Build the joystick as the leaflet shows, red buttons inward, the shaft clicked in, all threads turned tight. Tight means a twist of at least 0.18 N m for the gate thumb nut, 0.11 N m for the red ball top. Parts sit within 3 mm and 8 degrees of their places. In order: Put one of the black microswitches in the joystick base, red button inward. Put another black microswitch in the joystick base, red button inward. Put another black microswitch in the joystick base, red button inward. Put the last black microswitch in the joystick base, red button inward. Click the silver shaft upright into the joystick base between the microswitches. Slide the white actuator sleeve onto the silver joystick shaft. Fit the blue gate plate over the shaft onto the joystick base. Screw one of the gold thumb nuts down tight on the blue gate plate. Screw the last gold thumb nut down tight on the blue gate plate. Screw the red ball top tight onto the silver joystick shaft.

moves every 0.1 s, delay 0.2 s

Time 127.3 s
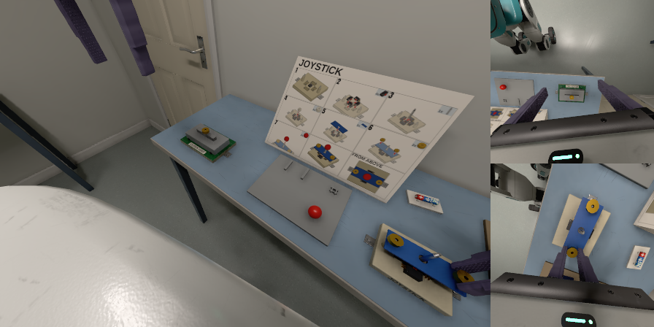C549 R603599258500600500558500582025e628535187 L438533336500600500411500545128e397481275

R500500500500514500500
hold
hold
R500500500500499500510
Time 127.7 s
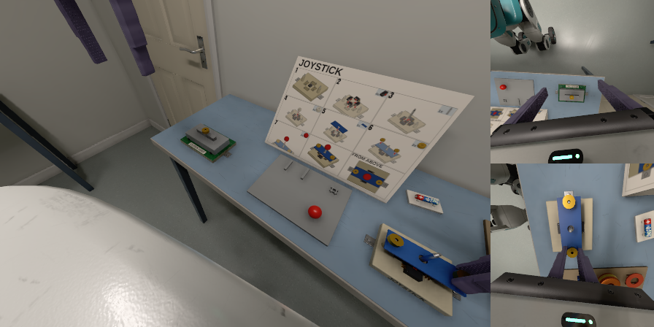C549 R603599258500600500577500564025e628535187 L438533336500600500411500545128e396481275

R500500500500497500507
R500500500500489500500
R500500500500478500500
R500500500500463500500e500498499
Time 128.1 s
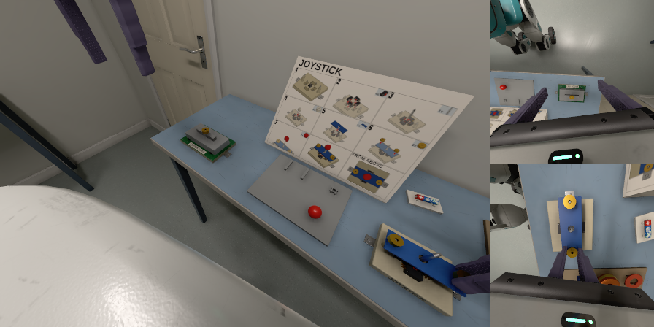C549 R603599258500600500572500569025e628535187 L438533336500600500411500545128e396481275

R500500500500451500500
R500500500500446500500
R500500500500445500500
R500500500500444500500
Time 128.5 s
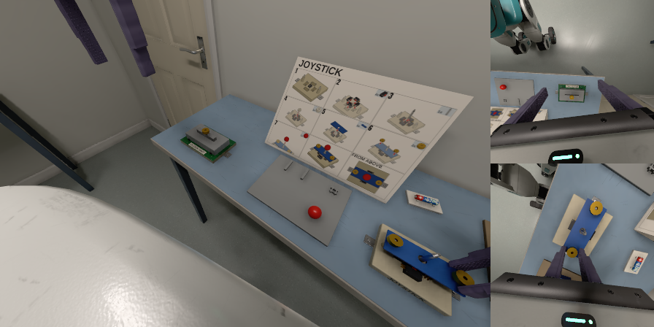C549 R603600258500600500513500599032e628535187 L438533336500600500411500545128e396481275

R500500500500444500500e499498501
R500500500500445500500
R500499501500445500500
R500500500500445500500
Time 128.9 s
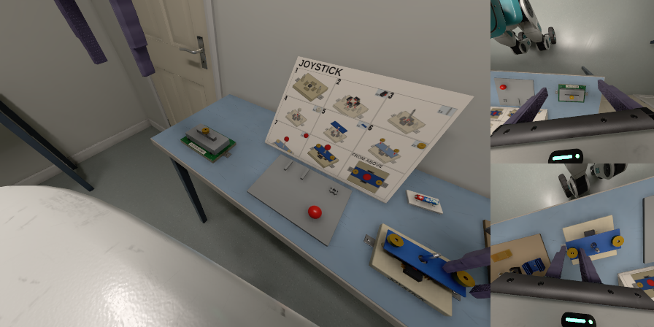C549 R603599258500600500435500576032e628535187 L438533336500600500411500545128e396481275

R500500500500445500500
R500500500500445500500e499497502
R500500500500444500500
R500500500500444500500
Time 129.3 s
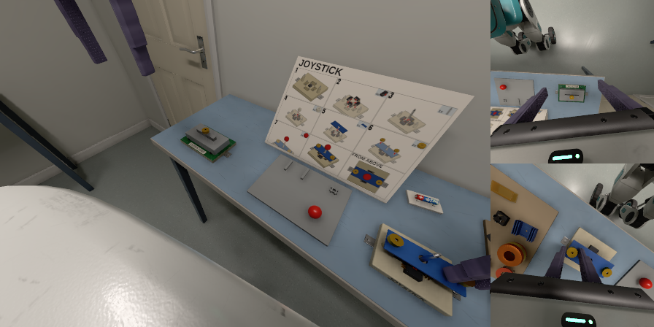C549 R603599258500600500400500503032e628535187 L438533336500600500411500545128e396481275

R500500500500445500500
R500500500500445500500
R500500500500445500500
R500500500500445500500e500499499
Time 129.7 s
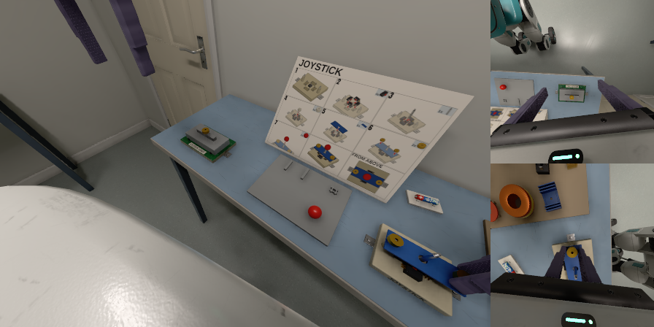C549 R603599258500600500431500428032e628536187 L438533336500600500411500545128e396481275

R500500500500445500500
R500500500500445500500
R500500500500444500500
R500500500500444500500e500498498
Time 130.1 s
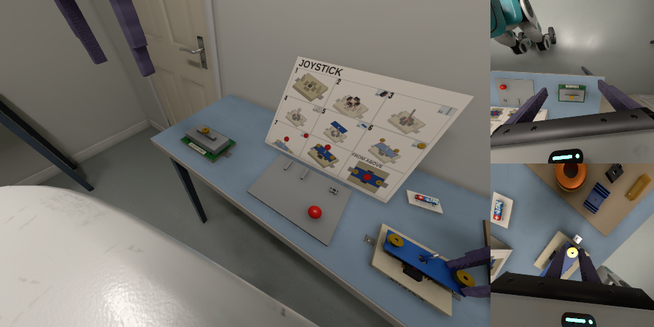C549 R603599258500600500507500400032e628536187 L438533336500600500411500545128e396481275

R500500500501445500500
R500500500501445500500
R500500500500446500500
R500500500500452500500
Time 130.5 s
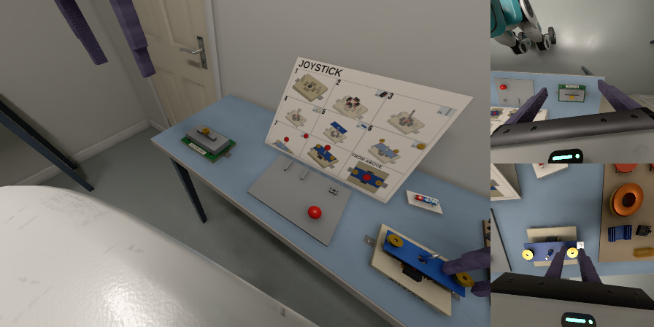C549 R603600258500600500579500438032e628536187 L438534336500600500411500545128e396481275

R500500500500462500479
R500500499500479500500
R500500500500495500500
R500500500500511500500
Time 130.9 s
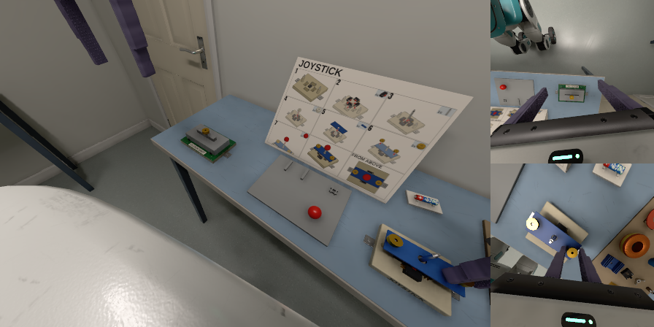C549 R603600258500600500599500489032e628537187 L438534336500600500411500545128e396481275

R500500500500524500500e500496501 Le500501500
R500500500500538500500
R500500500500549500500
R500500500500554500500
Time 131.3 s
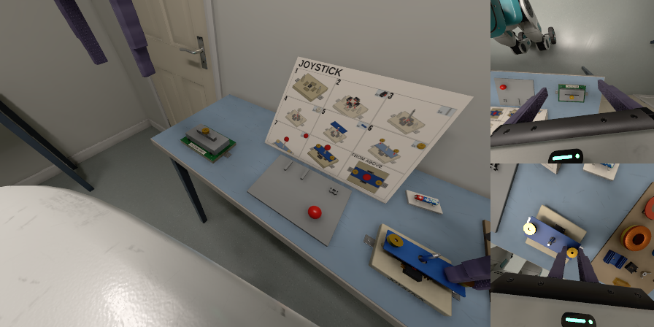C549 R603599258500600500590500457026e628535187 L438533336500600500411500545128e396481275

R500500500500555500500
R500500500500556500500
R500500500500556500500e499498500
R500500500500555500500
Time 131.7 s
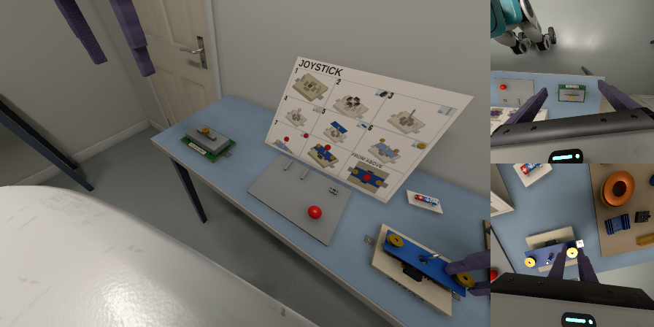C549 R603599258500600500529500404026e628536187 L438533336500600500411500545128e396481275

R500500500500555500500
R500500500500555500500
R500500500500555500500e500498499
R500500500500556500500
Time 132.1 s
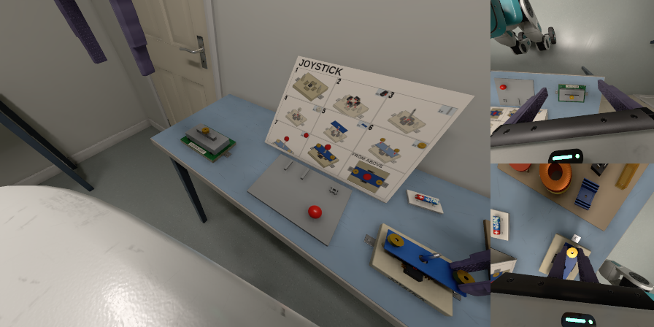C549 R603599258500600500449500414026e628536187 L438533336500600500411500545128e396481275

R500500500500556500500
R500500500500555500500
R500500500500555500500
R500500500500556500500e499497500
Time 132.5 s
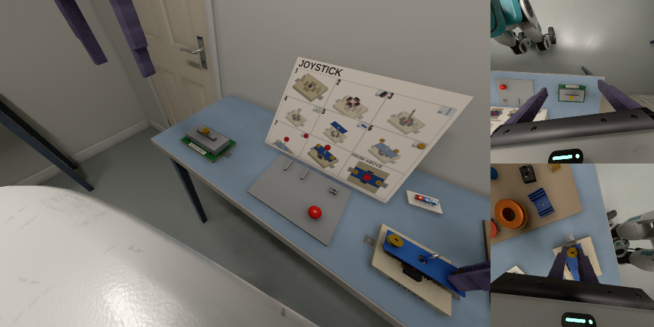C549 R603600258500600500402500480026e628536187 L438533336500600500411500545128e396481275

R500500500500556500500
R500500500500555500500
R500500500500555500500
R500500500500555500500
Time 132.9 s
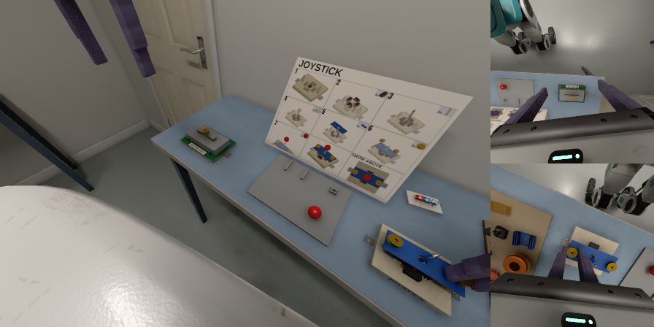C549 R603600258500600500420500560026e628536187 L438534336500600500411500545128e396481275

R500499500500555500500e499498500
R500499500500556500500
R500499500500556500500
R500499500500555500500
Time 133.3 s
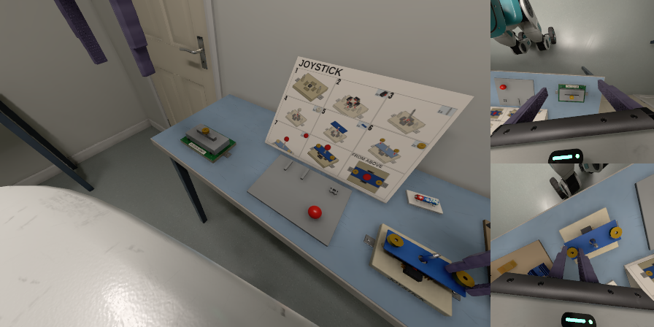C549 R603599258500600500491500600026e628535187 L438533336500600500411500545128e396481275

R500499500500554500500e499497502
R500499500499549500500
R500499500500540500500
R500499500500524500500
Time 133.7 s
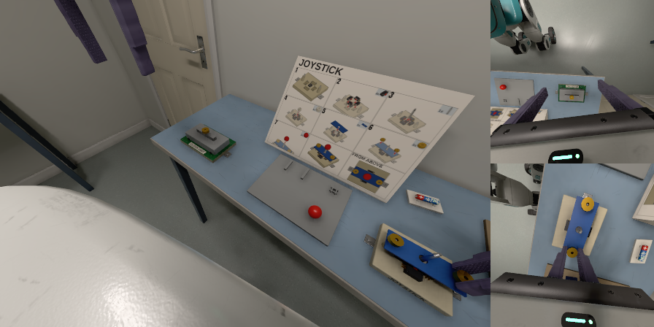C549 R603599258500600500564500577026e628534187 L438533336500600500411500545128e397481275

hold
hold
hold
hold
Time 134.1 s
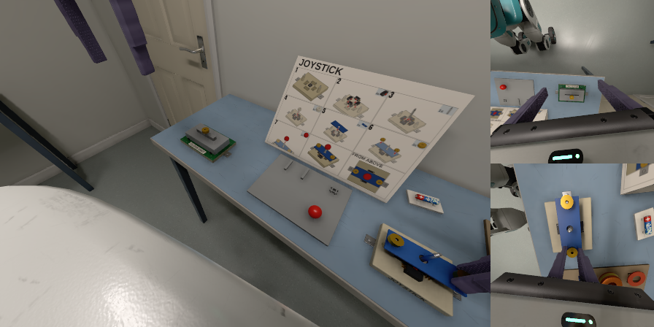C549 R603599258500600500579500561026e628534187 L438533336500600500411500545128e396481275

hold
hold
R500498500
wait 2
R500498500500499500510
R500498500500497500507
R500498500500488500500
R500499500500476500500
R500501499500462500500
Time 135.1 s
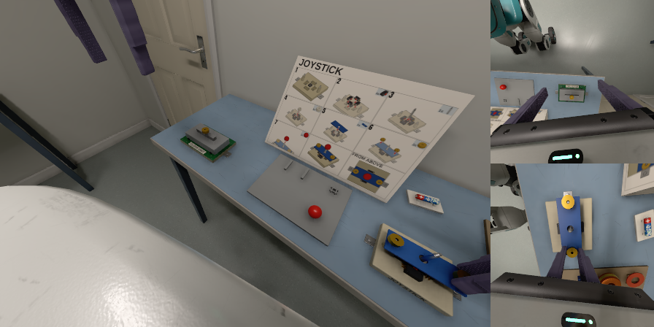C549 R603599258500600500574500568036e628534187 L438533336500600500411500545128e397481275

R500500500500451500500
R500500500500446500500e500499500
R500500500499444500500
R500500500500444500500
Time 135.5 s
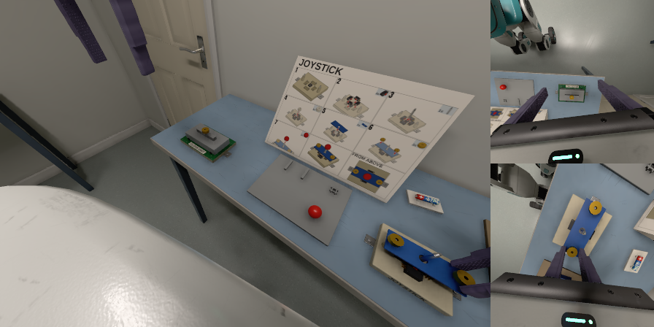C549 R603599258500600500515500599033e628535187 L438533336500600500411500545128e396481275

R500501500500445500500
R500500500500445500500e499497501
R500500500500445500500
R500499500500445500500
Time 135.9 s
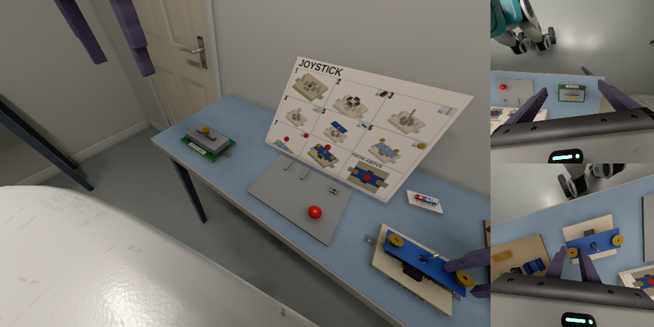C549 R603599258500600500436500577033e628535187 L438533336500600500411500545128e396481275

R499500499500444500500
R500500500500444500500
R500500500500445500500
R500500500500445500500e500499500
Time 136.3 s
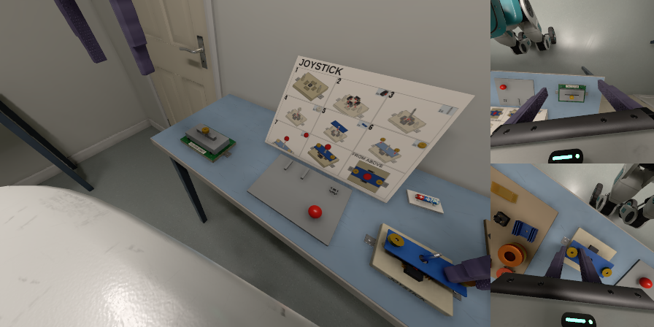C549 R603599258500600500400500504033e628535187 L438533336500600500411500545128e397481275

R500500500500445500500
R500500500500445500500
R500500500500445500500
R500500500500444500500e499497500
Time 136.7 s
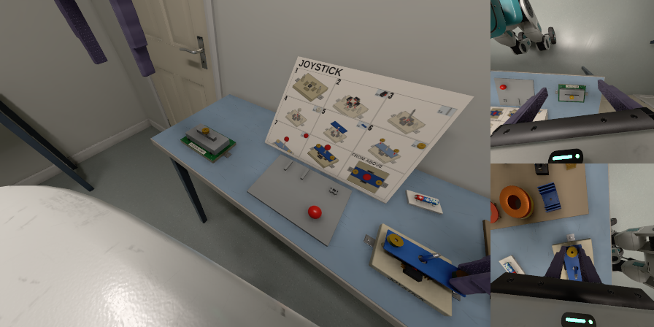C549 R603599258500600500430500429033e628536187 L438533336500600500411500545128e396481275

R500500500500444500500
R500500500500445500500
R500500500500446500500
R500500500501451500500
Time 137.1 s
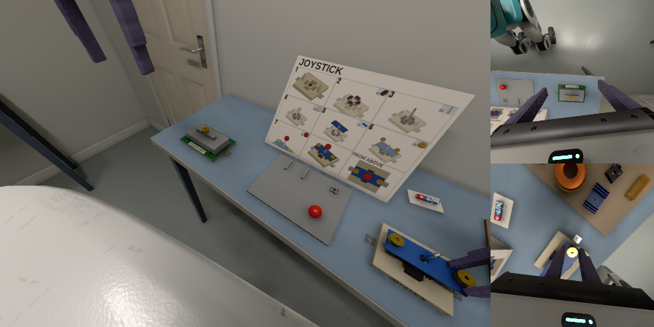C549 R603598258500600499506500400033e628534187 L438532336500600500411500545128e397481275

R500500500500459500479
R500500500500476500500
R500500500500494500500
R500500500500512500500
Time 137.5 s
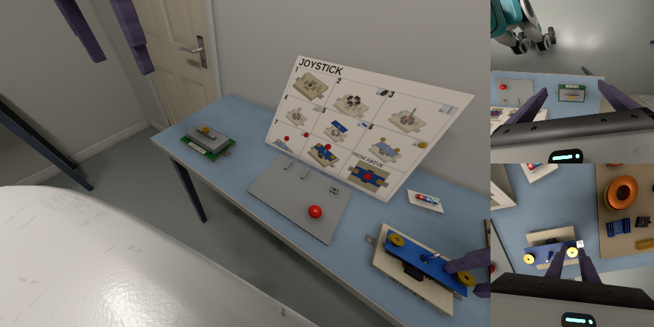C549 R603598258500600500560500420026e628535187 L438533336500600500411500545128e397481275

R500500500500525500500
R500500500500539500500e500497499
R500500500500550500500
R500500500500554500500
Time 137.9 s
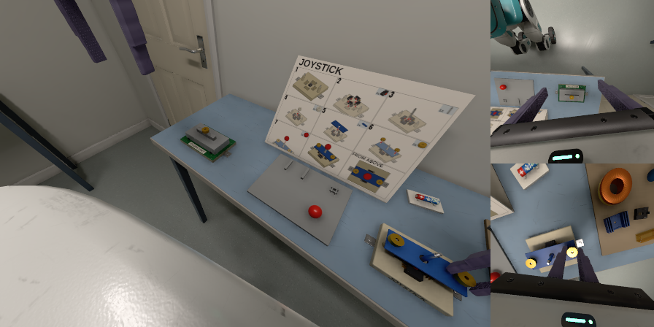C549 R603599258500600500529500404026e628535187 L438533335500600500411500545128e396481275

R500500500500555500500
R500500500500555500500
R500500500500555500500e499497500
R500500500500555500500
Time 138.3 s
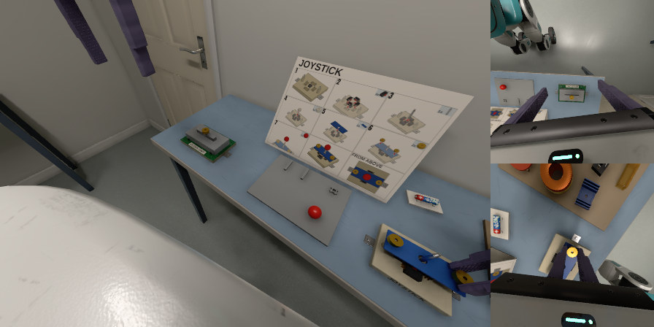C549 R603599258500600500450500414026e628536187 L438533336500600500411500545128e396481275

R500500500500556499500
R500500500500556499500
R500500500500555500500
R500500500500555500500
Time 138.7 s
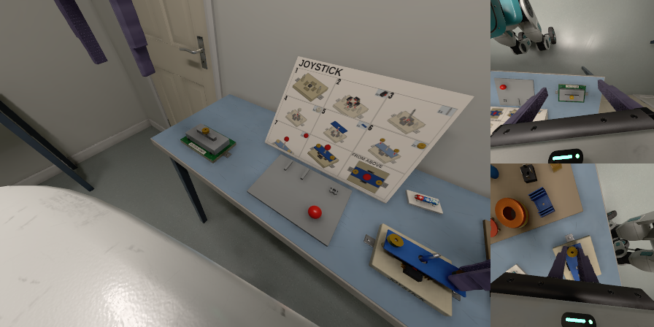C549 R603599258500600500402500480026e628535187 L438533336500600500411500545128e396481275

R500500500500555500500e499496500
R500500500500555500500
R500500500500556500500
R500500500500556500500
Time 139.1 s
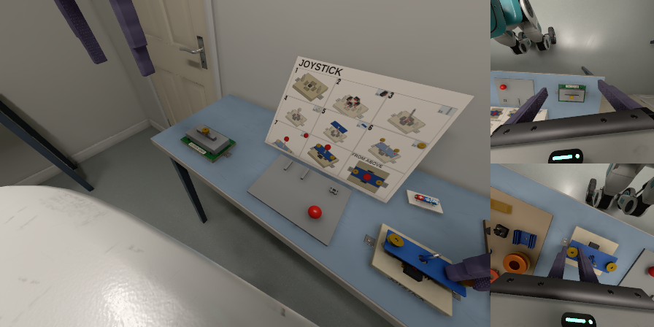C549 R603599258500600500419500558026e628534187 L438533336500600500411500545128e396481275

R500500500500555500500
R500500500500555500500
R499500500500556500500e500498499
R499499500500556500500
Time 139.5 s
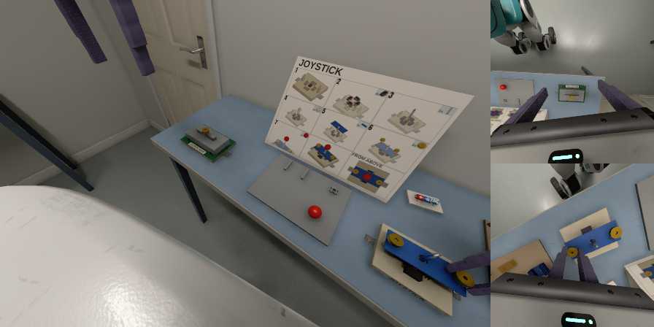C549 R603599258500600500489500599026e628535187 L438533336500600500411500545128e396481275

R499499500500554500500
R500499500500549500500
R500499500500541500500
R500499500500525500500
